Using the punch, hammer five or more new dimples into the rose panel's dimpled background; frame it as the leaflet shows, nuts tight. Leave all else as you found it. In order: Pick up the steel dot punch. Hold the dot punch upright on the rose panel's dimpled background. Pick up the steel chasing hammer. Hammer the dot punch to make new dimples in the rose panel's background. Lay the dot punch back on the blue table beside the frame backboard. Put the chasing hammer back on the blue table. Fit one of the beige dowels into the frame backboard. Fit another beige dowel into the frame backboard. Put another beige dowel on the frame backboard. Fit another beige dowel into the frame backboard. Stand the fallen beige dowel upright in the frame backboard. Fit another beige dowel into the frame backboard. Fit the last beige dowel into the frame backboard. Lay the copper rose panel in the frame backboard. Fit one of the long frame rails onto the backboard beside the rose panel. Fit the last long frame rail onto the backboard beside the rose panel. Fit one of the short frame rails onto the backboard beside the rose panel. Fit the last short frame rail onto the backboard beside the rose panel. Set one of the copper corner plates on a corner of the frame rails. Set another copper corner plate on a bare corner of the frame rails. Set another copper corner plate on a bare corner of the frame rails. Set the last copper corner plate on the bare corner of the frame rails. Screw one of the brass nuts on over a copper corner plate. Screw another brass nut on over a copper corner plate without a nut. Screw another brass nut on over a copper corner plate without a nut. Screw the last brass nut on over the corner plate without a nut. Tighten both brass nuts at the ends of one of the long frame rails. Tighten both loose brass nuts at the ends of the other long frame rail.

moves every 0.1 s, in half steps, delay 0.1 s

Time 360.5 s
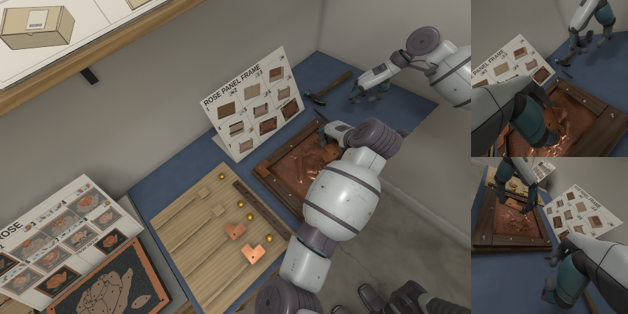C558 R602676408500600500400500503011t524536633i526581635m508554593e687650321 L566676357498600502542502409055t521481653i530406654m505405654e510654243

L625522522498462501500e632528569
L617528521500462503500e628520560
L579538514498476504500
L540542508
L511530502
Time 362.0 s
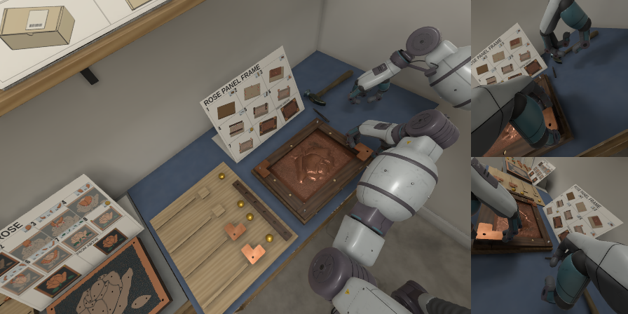C558 R602676408500600500400500503011t524536633i526581635m508554593e687650321 L591686362498600501563502423055t521481653i530406654m505405654e537660254

L500514500
hold
L500504500
hold
hold
Lt500486499i500508499m500505499
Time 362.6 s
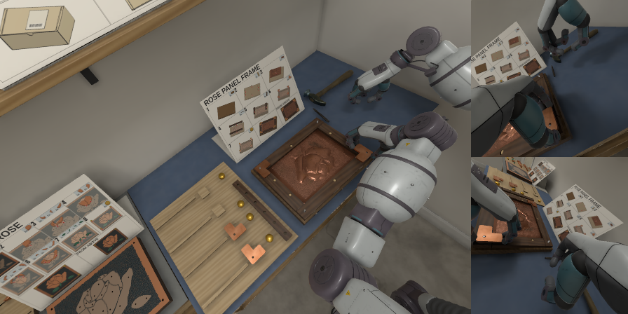C558 R602676408500600500400500503011t524536633i526581635m508554593e687650321 L591688362498600501563502423055t521481653i530406654m505405654e538660253

Lt500495500i500503500m500502500
Lt500501500i500499500m500499500
hold
Li500499500m500499500
Lt501500500i500498500m500499500
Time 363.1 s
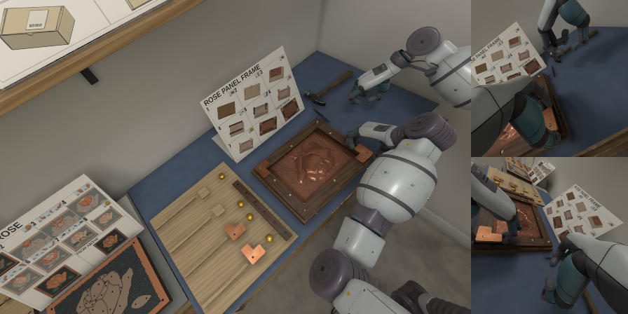C558 R602676408500600500400500503011t524536633i526581635m508554593e687650321 L591688362498600501563502423058t521483653i530405654m505404654e538660253

Lt500502500i500496500m500497500
Lt500505500i500492500m500494500
Lt500504500i500491500
Lt500502500i500492500
L500496500t501500500
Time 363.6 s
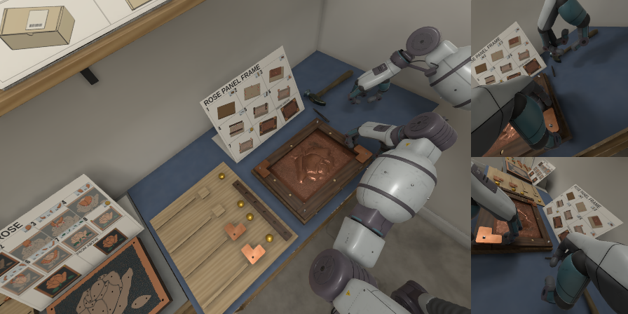C558 R602676408500600500400500503011t524536633i526581635m508554593e687650321 L591688362498600501563502423070t521487653i530396654m505399654e537660253

L500476500i500499500m501498500
L494456499i500502500
L466448495m500499500e469486505
L432452488e445486493
L403458482e431488476
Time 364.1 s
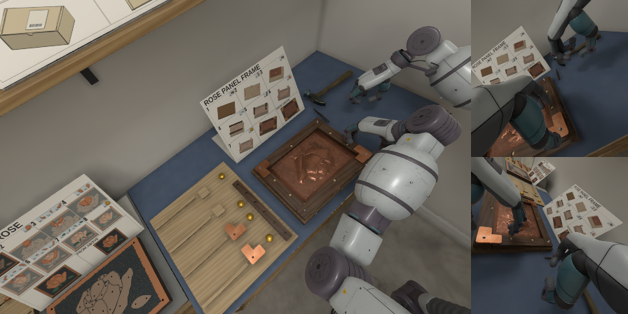C558 R602676408500600500400500503011t524536633i526581635m508554593e687650321 L584678360498600501563502423070t522487653i530396654m506397654e531658254

L390468479e424490464
L385472475e422488458
L388474473e421488453
L389476470e423486449
L388480468e426484443
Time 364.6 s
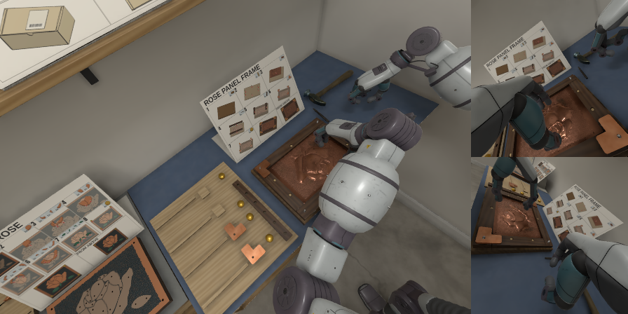C558 R602676408500600500400500503011t524536633i526581635m508554593e687650321 L554670353498600501563502422070t522487653i530396654m506397654e510655242

L387482464e427482437
L389486460500500500500e430482432
L390492454e433482425
L392494450e435478421
L393496449500498500500e439474416
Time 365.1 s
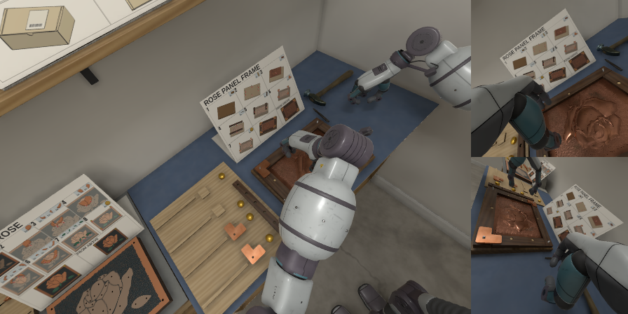C558 R602676408500600500400500503011t524536633i526581635m508554593e687650321 L524667342498600501563502422070t522487653i530396654m506397654e491650222

L395500445e443472413
L397504441e446470406
L400510437e451468402
L403512432501500502500e454464397
L405516431e459458394
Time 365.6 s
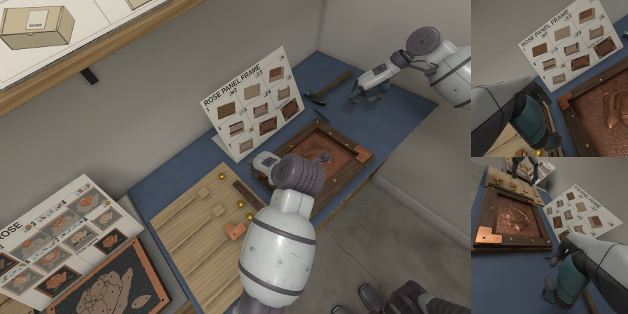C558 R602676408500600500400500503011t524536633i526581635m508554593e687650321 L496668325498600502563503423070t522487653i530396654m506397654e477641197

L407520427e465454394
L410522425e468448395
L417530420
L419532420502500499500
L425536424
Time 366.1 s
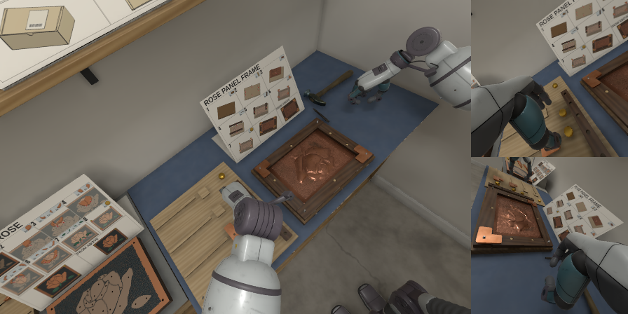C558 R602676408500600500400500503011t524536633i526581635m508554593e687650321 L472675304498600502563503423070t522487653i530396654m506397654e469626168

L435548431
L456556453500498500500
L478556477
L492538493
hold
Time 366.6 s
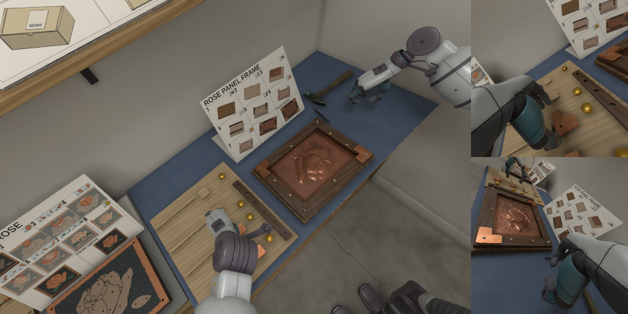C558 R602676408500600500400500503011t524536633i526581635m508554593e687650321 L462688293498600502564503423070t522487653i530396654m506397654e470621157

L500500500
hold
hold
hold
L509516509e503510510
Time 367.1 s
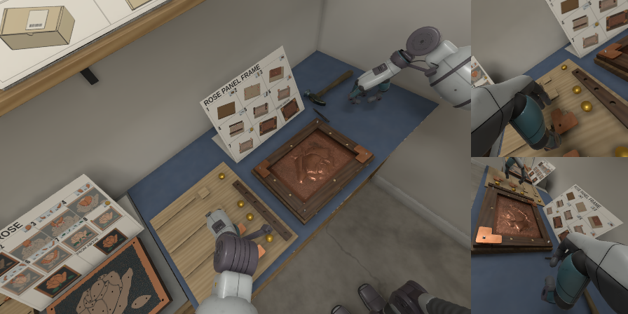C558 R602676408500600500400500503011t524536633i526581635m508554593e687650321 L462688293498600502564503423070t522487653i530396654m506397654e470621156

L518534514
L514538512
L506528505
L500514500
hold
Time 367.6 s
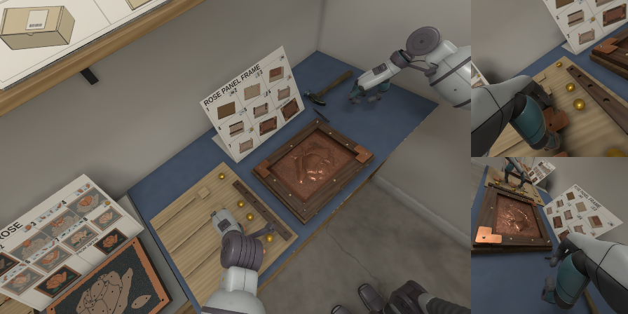C558 R602676408500600500400500503011t524536633i526581635m508554593e687650321 L464695296498600502564503423070t522487653i530396654m506397654e472626159

hold
L500502500t499496500i500504500m500503500
Lt499493500i500507500m500507500
Lt500490500i500510500m500510500
Lt500495500i500505500m500505500
Lt500501500i500505500m500504500
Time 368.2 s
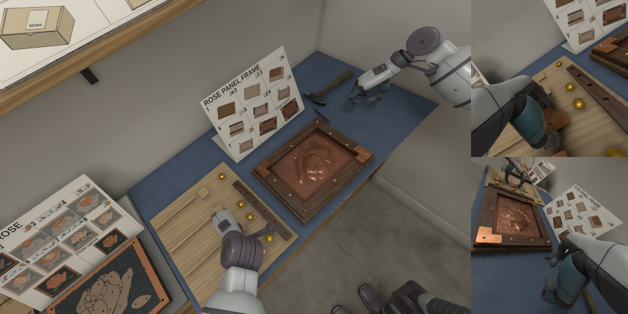C558 R602676408500600500400500503011t524536633i526581635m508554593e687650321 L465695295498600502564503423058t521482653i530404654m506404655e472626159

Lt500495500i500503500m500501500
Lt501487499i500506499m500503499
Lt501481498i500509499m500504499
hold
Lt501481497i500511498m500507498
Lt501481497i500512498
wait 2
L500494500
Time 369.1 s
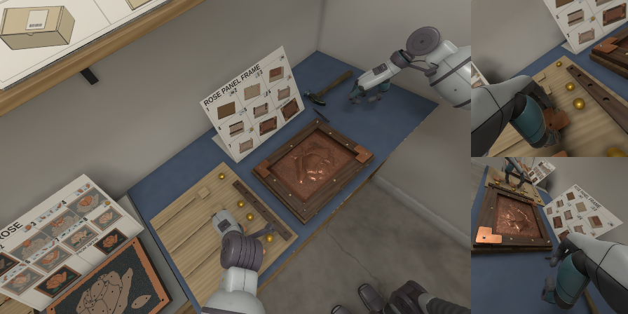C558 R602676408500600500400500503011t524536633i526581635m508554593e687650321 L465695295498600502564503423055t521481653i530406654m505406654e472626159

L500486500
L498474501
L498468501
L500478500
hold
